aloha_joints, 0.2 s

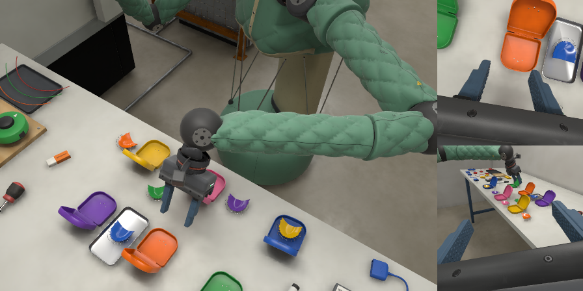R joints 39 19 -16 123 -81 71 -40, 636 -6 245, -3 100 -7, 95 5 29, 110. L joints 34 91 -29 112 -115 78 59, 676 704 102, 43 31 -85, 58 -81 -1, 54. Torso joints 500. Camera 754 1113 867, -24 -57 -79, -92 39 1
[0.602, 1.580, -0.499, 1.952, -2.010, 1.362, 1.026, 0.49, 0.683, 0.336, -0.280, 2.141, -1.421, 1.236, -0.704, 1.00, 0.500]

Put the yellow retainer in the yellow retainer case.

[0.708, 1.747, -0.711, 2.026, -1.972, 1.194, 1.082, 0.49, 0.679, 0.336, -0.281, 2.141, -1.422, 1.236, -0.707, 1.00, 0.502]
